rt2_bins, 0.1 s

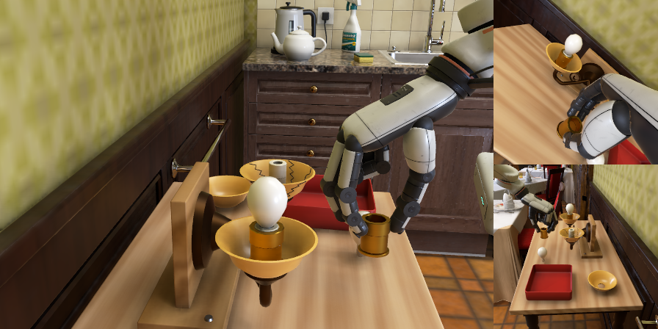R 364 477 122, 0 1 -100, 95 31 0, 30, tips 21 40 176, 34 90 177, 9 92 178, -14 60 80, -31 59 73. Camera 332 1119 413, 30 -90 -33, -95 -32 1

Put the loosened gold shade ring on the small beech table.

0 128 128 115 128 128 123 227 128 128 128 128 128 128 128 128 128 128 128 128 128 128 128
